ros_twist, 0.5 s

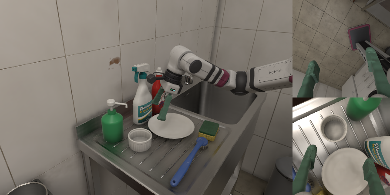R 479 -446 134, 34 -1 -94, 6 -100 3, 100. L 271 287 371, 0 0 -100, 0 -100 0, 100. Camera 594 198 499, -10 -89 -44, -99 10 1

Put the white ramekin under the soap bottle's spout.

right_twist: {linear: {x: 0.054, y: 0.111, z: -0.049}, angular: {x: 0.05, y: -0.17, z: -0.07}}
right_gripper: {position: 0.100}
left_twist: {linear: {x: 0.000, y: 0.000, z: 0.000}, angular: {x: 0.00, y: 0.00, z: 0.00}}
left_gripper: {position: 0.100}
